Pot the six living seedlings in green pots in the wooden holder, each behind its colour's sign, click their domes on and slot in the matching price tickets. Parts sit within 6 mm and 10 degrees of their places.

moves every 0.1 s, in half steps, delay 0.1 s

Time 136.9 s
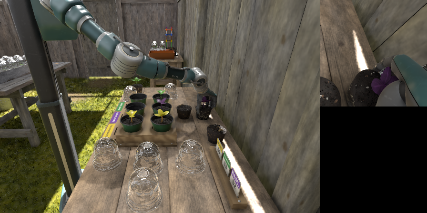C525 R556604462500600500571500571073t515503624i521592626m504590625r487588622l472589609e469529411

Rt500508500m501497500
Ri500495501
Rm500496500
R496480500
R494448500
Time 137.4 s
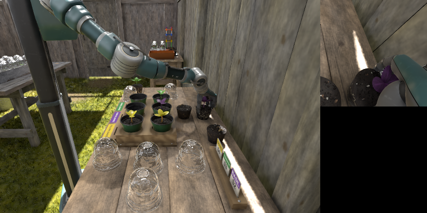C525 R556604462500600500571500571070t515507624i521592626m504591625r487587621l473587610e469529411

R488414501e503464452
R478392501
R462390498500498500500
R446396497500496500500
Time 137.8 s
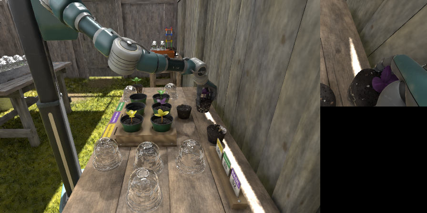C525 R554590461500600500571500570069t515507624i521592626m504591625r487587621l472587610e469524402

R428410494500496502500
R413424493500494502500
R399442489500494502500
R391458490500494502500
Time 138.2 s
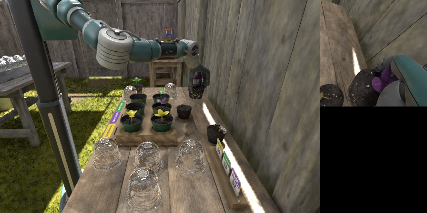C525 R542572460501600500569499572069t515507624i521592626m504591625r487587621l472587610e463516388

R387472488500494502500
R385484488500492502500
R383492488500492502500
R383496488500492502500
